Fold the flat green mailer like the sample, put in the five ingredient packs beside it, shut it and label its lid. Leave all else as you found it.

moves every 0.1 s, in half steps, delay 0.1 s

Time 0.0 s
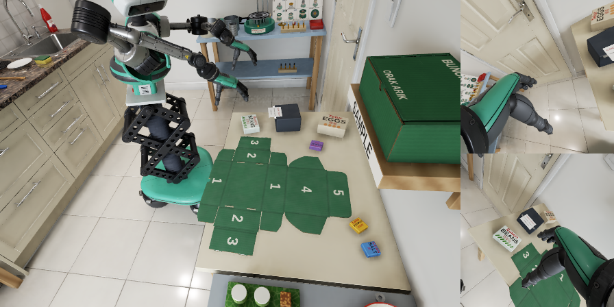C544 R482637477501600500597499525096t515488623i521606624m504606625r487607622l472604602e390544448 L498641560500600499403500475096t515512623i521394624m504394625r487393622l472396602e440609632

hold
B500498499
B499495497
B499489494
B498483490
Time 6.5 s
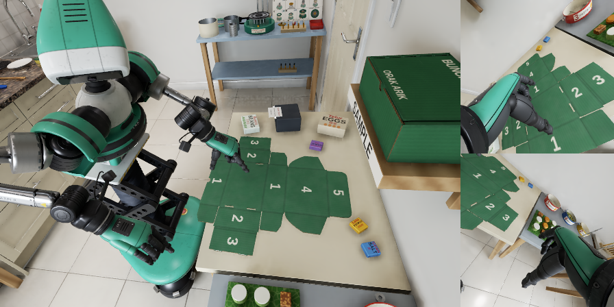C544 R429646325501600500598499480072t515488623i516604624m506546587r489544591l477547595e325568334 L479650392499600499402500520072t515512623i515394624m506457574r490460566l479461560e451644472

Rr501496476l501493468
Rm500500496r500500492l500501487
Rt500501500i500499500r500500497l501501495 Lt500499500i500501500
R524508511500490498500t500506502i500493502 L514506516500512498500t500494502i500506502e508498533
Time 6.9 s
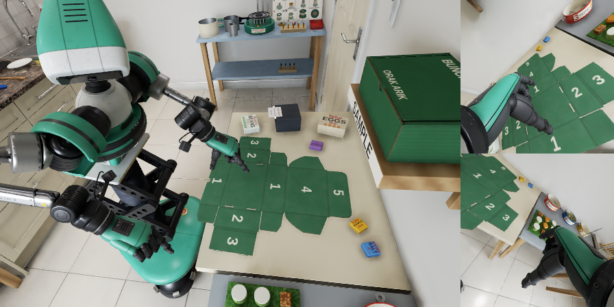C544 R429646325501600500598499480071t515488623i515605624m506544575r490540567l479539561e325568334 L479650392499600499402500520071t515512623i515395624m506457574r490460566l479461560e451644472

R558518525502474498500t500511501i500488501 L535514540498526496500t500489501i500511501e511504571
R581524534501466496500t500514500i500485497l500500499 L549520556496534497500t500486500i500515498e505512590
R585524534501464496500t500511498i500489494 L552522558496536499500t500489498i500512496e497514589
R581524534501464496500t500509493i500489487 L549520556498536498500t500491493i500510489
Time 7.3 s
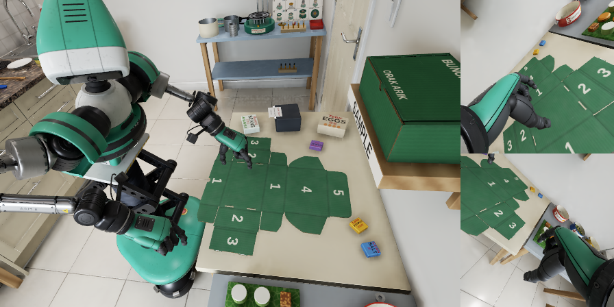C544 R441650330503600501600497499050t515501624i515589623m506544574r490540566l479539560e334573324 L487653401502600497408503538050t515499624i515410624m506457574r490460566l479461560e452645485

R581524534501464494500t500511486i500489486 L549520556498536496500t500489486i500511485
R581524534501464494500t501510485i501490489 L549522556496536497500t501490485i501510488
R583524534501466494500t501509489i501497495 L552520558496536497500t501491489i501503493
R583524534501466494500t500504495i500498499 L550520558496536497500t500495495i500502498
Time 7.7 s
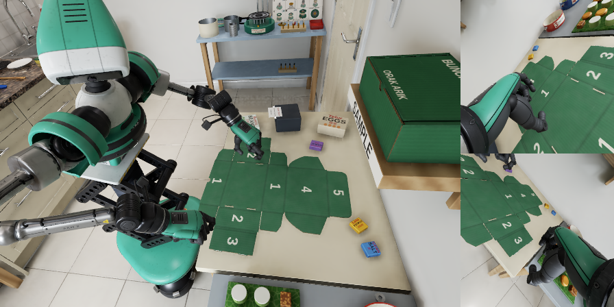C544 R459655338505600504597494525030t516515609i516575608m506544574r490540566l479539560e350591311 L497657413503600494421506561030t516485609i516424609m506457574r490460566l479461560e450646501

R583524534501464496500t500503498 L549520556496536497500
R583524534501464496500i500497500m500500499 L549520556496538497500i500504500l500500499
R583524534503466494500t500499500i500500499m501500500e595596520 L551520556498538496500t500501500i500501500
R583524534501466494500t500501500i500501500m501500500e597574530 L549522556498536496500t501500500
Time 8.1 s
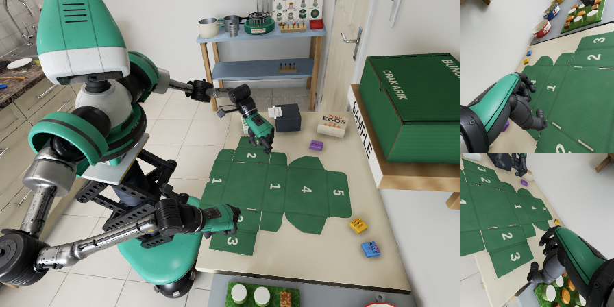C544 R479661346507599508585490552025t516519606i516573607m506544574r490540566l479539560e375623309 L510662426504599490444510582025t516482606i516426607m506457574r490460566l479461559e447644514

R583524534501464494500t500501500i500501500m500500501e600560538 L550520558496536497500t500499500
R583526536501464496500t500501500m499500500 L550520558496536497500
R583524534501466496500 L551520556498536496500
R578526530501468494500 L547522551498536496500
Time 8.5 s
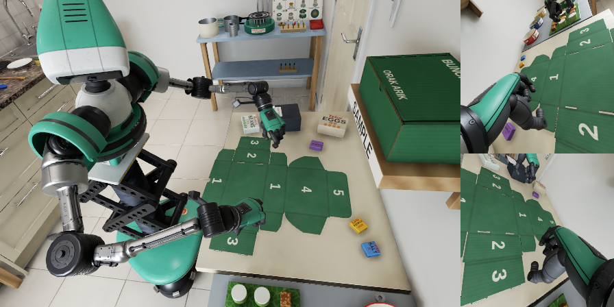C544 R497666354507599511568487572025t516520606i516575607m506544574r490540566l479539560e397634319 L521666438503599487468514594024t516481606i516426607m506457574r490460566l479461559e448642515

R570532527501470494500 L542528547498532496500
R551540520500478496500 L531538536498524498500
R532552512500486498500 L519548524500514498500
R515558504500494498500 L509554511500508498500
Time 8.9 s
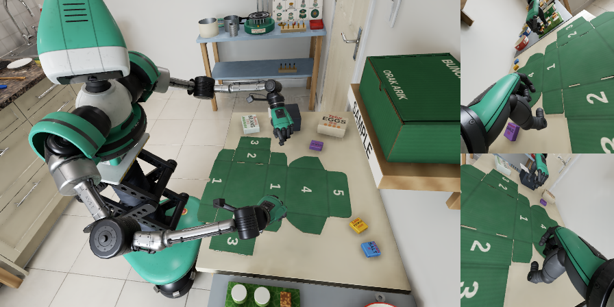C544 R509675359508599513553485583025t516520606i516575607m506544574r490540566l479539560e411636330 L528675446502599484485516598024t516481606i516426607m506457574r490460566l479461559e451641511

R504556501 L502556504
R500542498 L498544500
R498526500 L498526500
R500510500 L500512500
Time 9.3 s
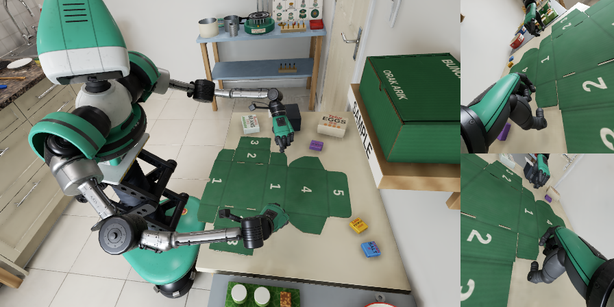C544 R509684359508599513553484583025t516520606i516575607m506544574r490540566l479539560e412639332 L528684446502599484487516598024t516481606i516426607m506457574r490460566l479461559e450643509

hold
hold
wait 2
L498498500
R498498498 L498496500
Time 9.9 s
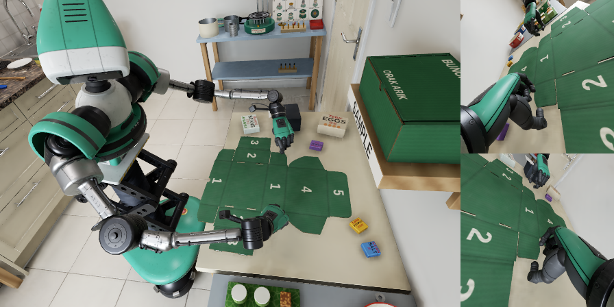C544 R509685359508599513553484583025t516520606i516575607m506544574r490540566l479539560e412640333 L528685446502599484487516598024t516481606i516426607m506457574r490460566l479461559e450643508

hold
L500498500
hold
hold
R500512504 L502512500
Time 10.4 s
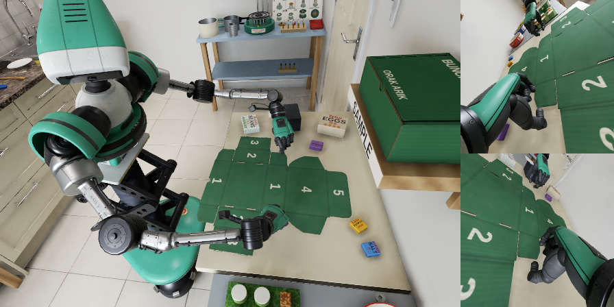C544 R509685359508599513553484583025t516520606i516575607m506544574r490540566l479539560e412640333 L528684446502599484487516598024t516481606i516426607m506457574r490460566l479461559e450643509

R501526506 L504526500
R499532506500498500500 L506534497
R499528504 L506530499
R500516504 L502518500
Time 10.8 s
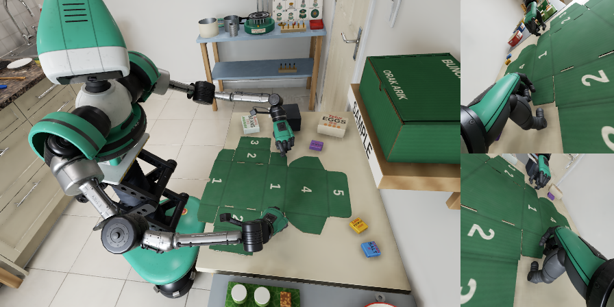C544 R509690360508599513552484584025t516520606i516575607m506544574r490540566l479539560e412641334 L529690446502599484487516598024t516481606i516426607m506457574r490460566l479461559e450644506

hold
R500502500
hold
R500502500 L500502498
R503500508 L497502492502500500500t501501500
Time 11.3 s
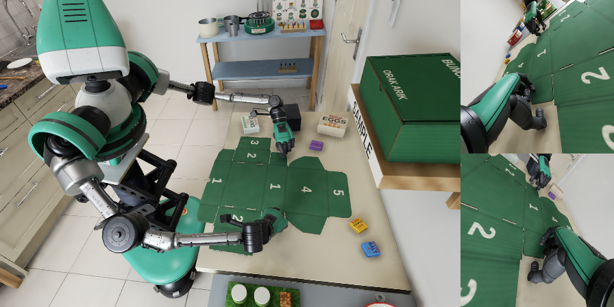C544 R509691360508599513552485584025t516520606i516575607m506544574r490540566l479539560e412642335 L529691446502599484487516598024t516480606i516426607m506457574r490460566l479461559e450644506

R504498514 L496500486
R504496518498500500500t501499501 L496496484t502501501
R504496516 L496496486502500500500t501500501
R504496514 L497496490
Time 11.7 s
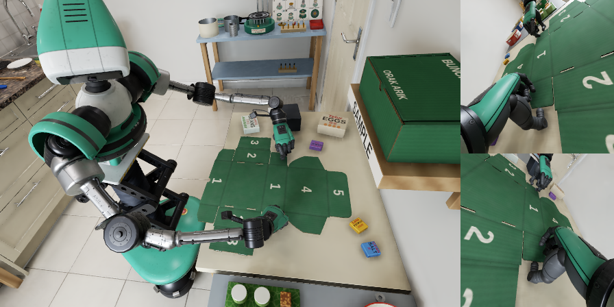C544 R510691363508599512552486584025t517519607i516575607m506544574r490540566l479539560e413642335 L528691443502599486487514598025t517481607i516426607m506457574r490460566l479461559e450644505

R503496508500500502500 L497496492t499499500
Rt500501499 L497496494t500499499
R501498506502500500500t500502498 L498496496498500500500
R499492504509500493500t500503498 L498492498488500500500t501498498
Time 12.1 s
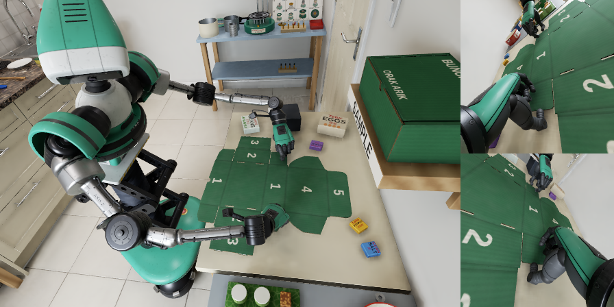C544 R510691363507599512553486584027t516517607i516575607m506544574r490540566l479539560e414642336 L528690443502599486487514598026t516482607i516426607m506457574r490460566l479461559e450644505

R499484504519500488500t501503498 L498484496478500499500
R499476506521500487500e482508488 L497476494475500497500t502497498
R501472508517500490500t502503498 L497472492479500497500t501497498
R502470514 L496472486490500499500
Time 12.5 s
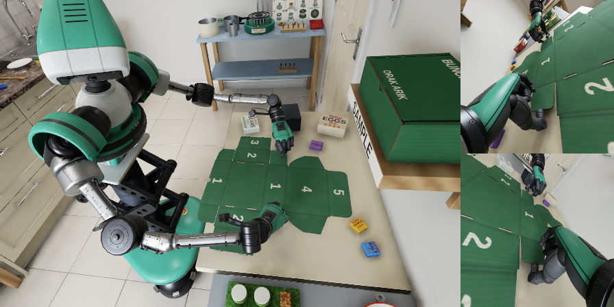C544 R510686364515596524551472581026t516518606i516575607m506544574r490540566l479539560e410643334 L528686442504596472487529595026t516482606i516426607m506457574r490460566l479461559e448647507

R502470520500500500500 L496472480500500502500t502497499
R505472526495500505500t502503499 L493472475508500501500t502497499
R508478529491502507500t503503499 L492476471512500502500
R510478535487508510500 L494478465515492504500e512482497
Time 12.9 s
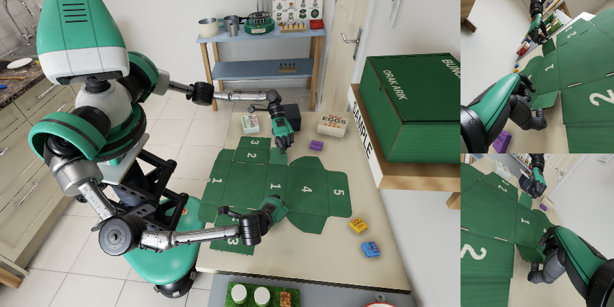C544 R511679367513597520552476582024t517520605i516575607m506544574r490540566l479539560e412640333 L527679439504597476487524596024t516480606i516426607m506457574r490460566l479461559e450644507

R511480541487516510500 L495482456517484504500t503498499
R514488551489522507500t502500500 L494490448514478502500t502499500
R517500552493528505500 L493500444508472503500
R519516552498530502500t501498501 L495516444502470502500t501502501
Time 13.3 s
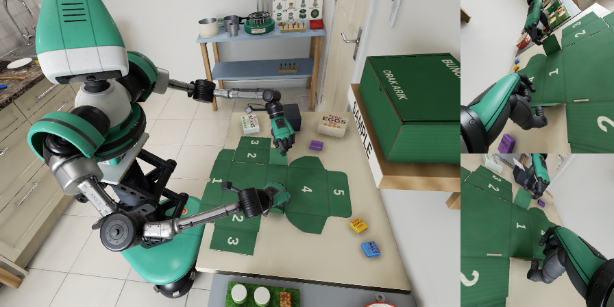C544 R514674375510599510565486575022t518522604i516575607m506544574r490540566l479539560e414638334 L526674431504599486472514595021t517477604i516426607m506457574r490460566l479461559e451642506

R518532550504530500500t501497502 L496534448498470498500t502503502
R518550544507532495500 L498550454492470497500
R515560536509530491500t499494503 L499558460487470496500t500506502
R510538533508520485500t499497501 L496540464487478492500t498502501
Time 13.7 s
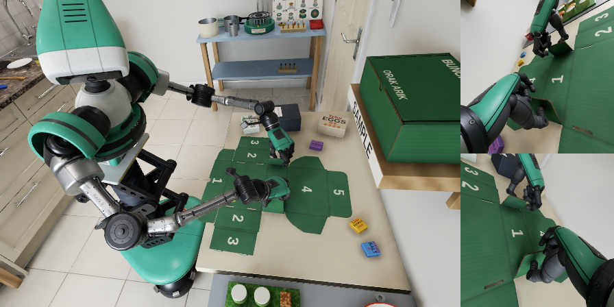C544 R518682385515598512579481558025t519520606i516575607m506544574r490540566l479539560e413643336 L526682420509598483452519586024t519481606i516425607m506457574r490460566l479461559e448648504

R503534528506512487500t499499501e489520507 L491536473489488491500
R502526520505506491500t498500500 L494526483493494495500t498500501
R503518510 L499516490496498497500
Lt499500500
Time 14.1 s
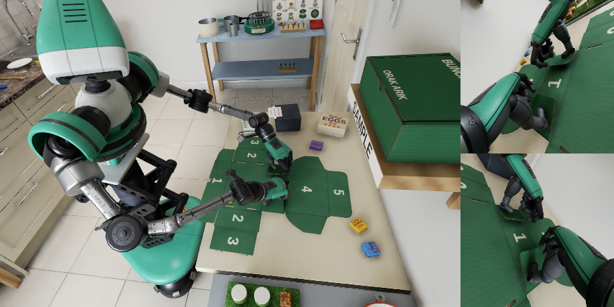C544 R518687389521597514581474553026t517519607i516575607m506544574r490540566l479539560e411646337 L525687416514597479448525582025t517481607i516425607m506457574r490460566l479461559e445652503

R500498500 L500498500500500500500
R498474498499494504500 L500474502504506503500
R498450496495486507500 L499450504509514505500
R497434492493484509500 L499436508511518505500
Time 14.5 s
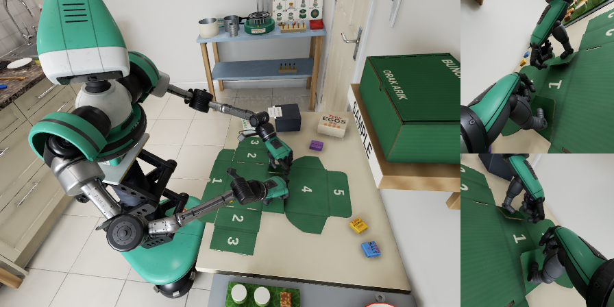C544 R518684389519597514580476555025t516519606i516575607m506544574r490540566l479539560e411645337 L525684416512597480451523584025t516481607i516425607m506457574r490460566l479461559e446651503

R495432489491484511500 L502432514513516506500
R494432485491486511500 L502432518513512506500
R496438484491488511500 L502438516511510507500
R497456488493492509500 L501456512509508505500
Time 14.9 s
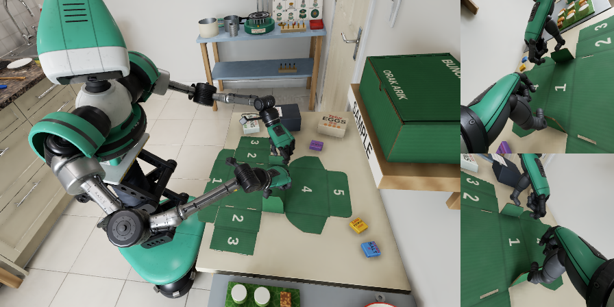C544 R517670386511599509575485565025t516519606i516575607m506544574r490540566l479539560e416638336 L525670419506599488459514590025t516481607i516425607m506457574r490460566l479461559e452643502

R497476494 L501476506
R500492496 L500492502502502502500
R500498498 L500496502
hold
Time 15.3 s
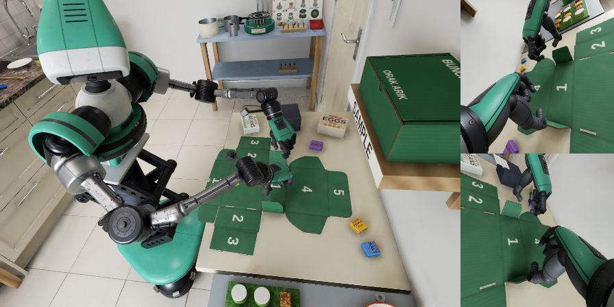C544 R517666385508599507573489567025t516519606i516575607m506544574r490540566l479539560e418634336 L525665421504599491462510592025t516481607i516425607m506457574r490460566l479461559e454639501

hold
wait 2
L498502500
hold
hold
